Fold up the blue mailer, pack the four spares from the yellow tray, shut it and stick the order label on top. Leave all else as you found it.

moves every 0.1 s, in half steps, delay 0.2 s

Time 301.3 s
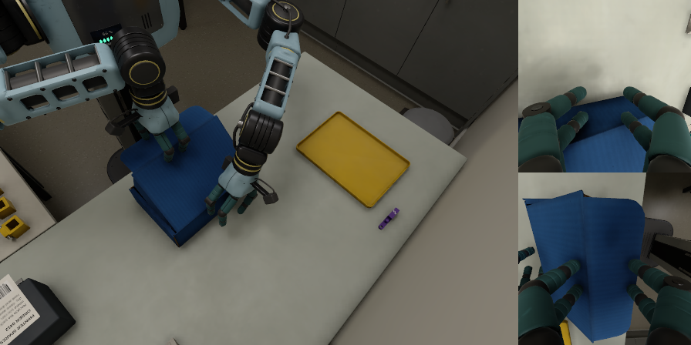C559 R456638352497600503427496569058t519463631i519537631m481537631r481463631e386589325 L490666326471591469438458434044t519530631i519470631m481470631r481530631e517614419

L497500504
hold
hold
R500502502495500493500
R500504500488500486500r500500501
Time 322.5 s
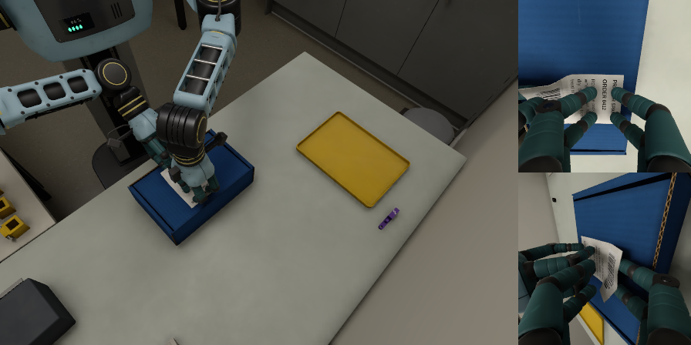C559 R460656350555568452452573548026t519481631i519523631m481519631r481481631e369603333 L473660336501600499572499431016t518515631i519483631m481482631r481515631e483603413

R464484525539496498500i500496501 Lt500504501m500500501
R456482523541494496500i500496501e422494492 Lt500503501i500502501m500503501
R449478516541494494500e406494495 Li500505500m500506500
R451482504540494492500e399498500 L506522499i500506500m500506500
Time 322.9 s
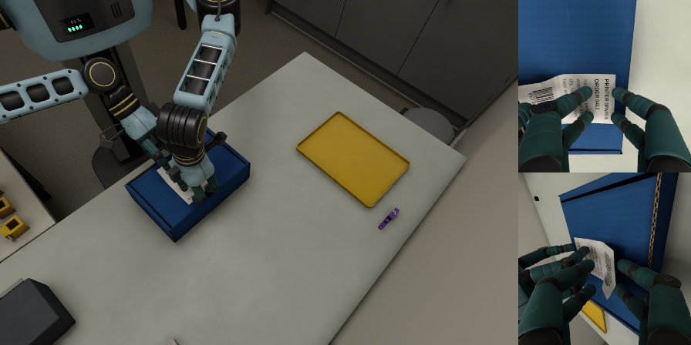C559 R456655353556575464452564560026t519480631i519522631m481520632r481480631e362603332 L473660336500600499573500431024t518517631i519477632m481477632r481517631e483603413

R464488500530496493500e422502504 Li500506499m500507499
R480492499e453500505 Li500507499m500508499
Lt501500500i500508499r500499500
Lt500499500i500509499m500509498
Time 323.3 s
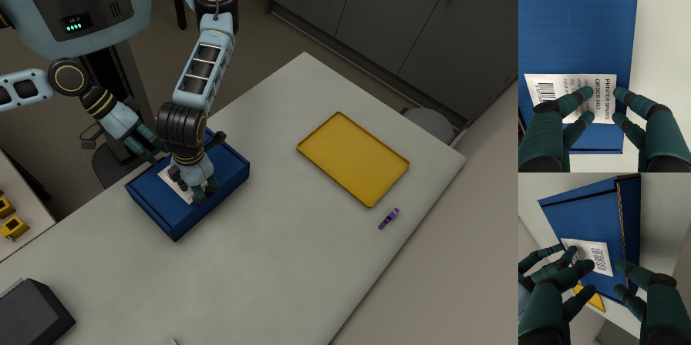C559 R448652355559578482453552571024t519480631i519520631m481520631r481481631e348603332 L473660337500600499573500431024t518518631i519478632m481479632r481518632e483603412

Li500510498m500510498
Lm500511498r500498500
Lt500498500i500511498
Li500512497m500512497
R505504497 Li500513497m500513497r500497499
R507504493 Lt500498500m500513496
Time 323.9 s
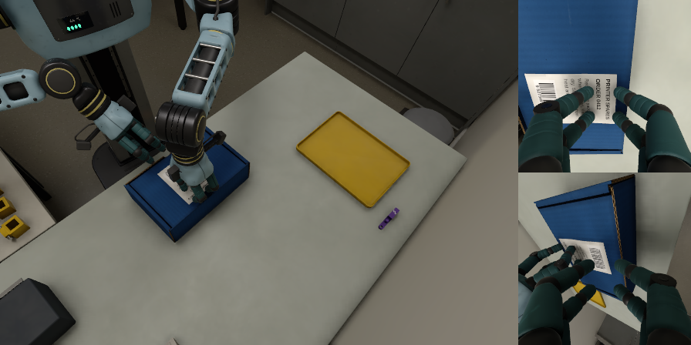C559 R447651355560578484453551572024t519480631i519520631m481520631r481481631e345603332 L473660337500600499573499431023t519518632i519479632m481479632r481518632e483603412

R507506493 Lt500497499i500514496m500514496
Li500515496
Li500515496m500515495r500501500
hold
Li500503499m500502499
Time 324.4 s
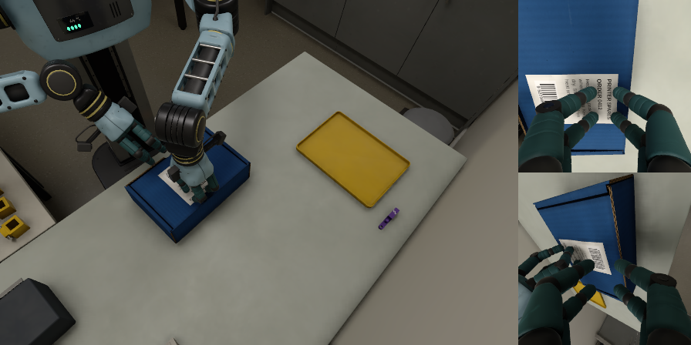C559 R447652355560578484453551572024t519480631i519520631m481520631r481481631e345603332 L473661336501600499573499431014t519516630i519486630m481488630r481515630e483603412

Lt500503502i500499500m500494502r500506502
R500498500t500497500i500503500m500503500r500497500 L501514504t500506503i500491502m500488503r500510503
R485484481t500485500i500515500m500515500r500485500 L501492504t500508503i500488503m500487503r500512503
R463466456t500474500i500526500m500527500r500473500 L499462504t500509503i500488502m500487503r500513503
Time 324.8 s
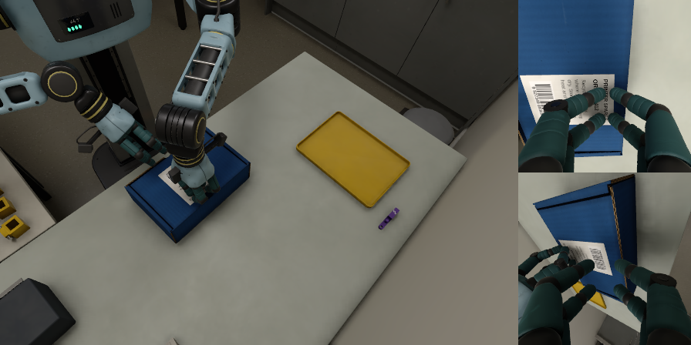C559 R448652354560578484453551572024t519480631i519520631m481520631r481481631e345603332 L474661336502600498573497431004t519514629i519494628m481493628r481512629e483603413

R451456429501498508500t500475500i500526500m500526500r500474500 L485450518500498502500t500508503i500490502m500489503r500513503
R449454413502496514500t500484499r500482499 L459450538500496502500t500502500i500495501m500496501r500502500
R459462404504492525500 L459482542500496500500t500498499i500498500m500499500r500497499
R472472398505490533500 L473518532m500502500r500495499
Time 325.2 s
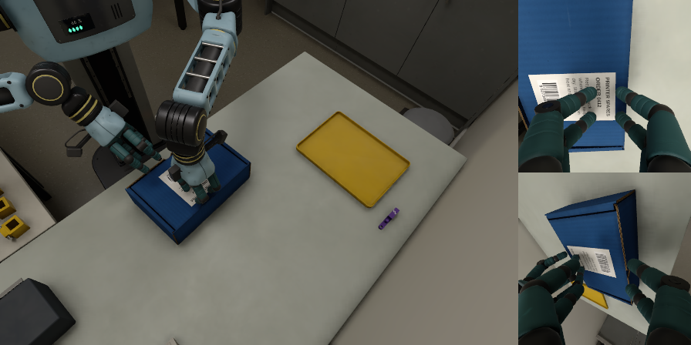C559 R443649348559579485452550572066t519458632i519540632m481540632r481460632e338601333 L473657336501600499573498431024t519522632i519482631m481480631r481524632e484601413

R483480394506490537500m500501500 L490542515
R487486393508490540500 L497550506m500501500
R486486395508490540500e560476489 L499540504
R486486398508490540500
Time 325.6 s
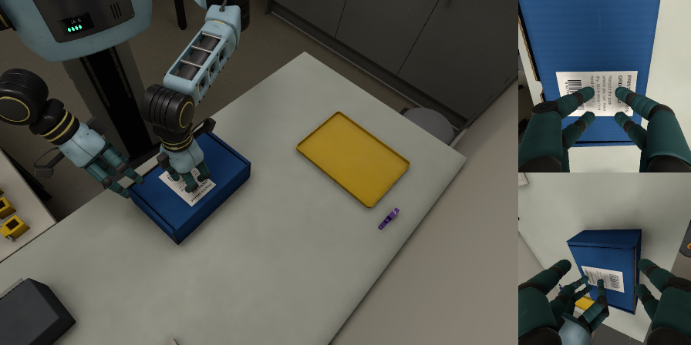C559 R437644332547588489442540571081t519452631i519549631m481548631r481452631e336598334 L468657341502600499574498433024t519520631i519480631m481480631r481521631e488601416

R488488425505492529500 L499492506
R493494454 L499464506
R499498482499498508500 L488450514r500499500
L473452528
